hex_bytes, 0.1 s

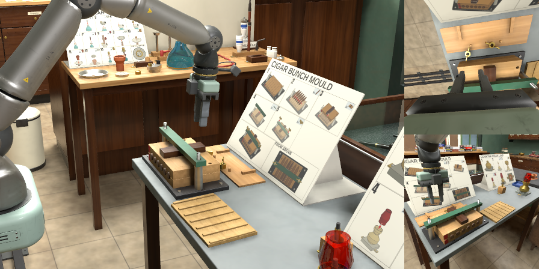R -4 484 1399, -9 100 -3, 36 1 -93, 30. Camera 612, 0 35 94, 100 0 0

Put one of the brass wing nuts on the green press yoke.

84D7C48DC8027F094EB90
